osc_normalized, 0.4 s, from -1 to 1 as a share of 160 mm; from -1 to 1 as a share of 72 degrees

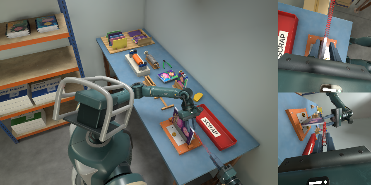R 538 -161 983, -2 100 2, -9 -2 100, 12. L 531 24 986, 1 -53 -85, -100 -2 0, 30. Base. Camera 14 -433 1898, 28 65 -71, 92 -39 0

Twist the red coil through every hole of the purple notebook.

[0.000, 0.000, 0.000, 0.000, 0.000, 0.000, 0.84, 0.003, -0.231, 0.028, 0.000, 0.000, 0.000, 0.46, 0.000, 0.000, 0.000]
